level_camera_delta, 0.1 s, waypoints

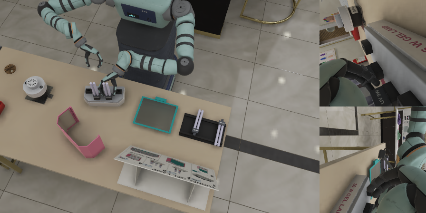R -309 1292 873, 1 77 -63, 100 -6 -6, 40, tips 13 13 104, 20 66 105, 6 66 105. L -227 1326 724, 1 55 -84, 100 1 2, 38, tips 9 -13 104, 20 -64 106, 6 -64 105. Base. Camera 1406, 2 90 44, 100 -2 0

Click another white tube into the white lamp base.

R500500500499500500501t500500500i501499501m500500501 L500500501500499501503t503501500i500498500m499498500 B500500500
